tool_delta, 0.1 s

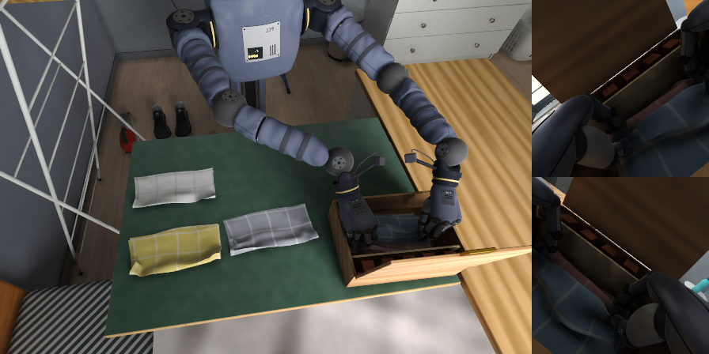R 262 749 335, 19 96 -19, 27 -24 -93, 0, tips 15 43 122, 24 55 124, 6 54 124, -10 43 56, -22 42 51. L 421 748 351, -15 96 -23, 7 24 97, 0, tips 16 -42 123, 23 -57 125, 6 -56 124, -10 -43 56, -22 -42 51. Base. Camera 799, 0 82 58, 100 0 0

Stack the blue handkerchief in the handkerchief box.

R500501499500500500501t502511495i498493497m499495497r500500500l500500500 L500499499t501486494i498509497m499507497r500500500l500500500 B500500500
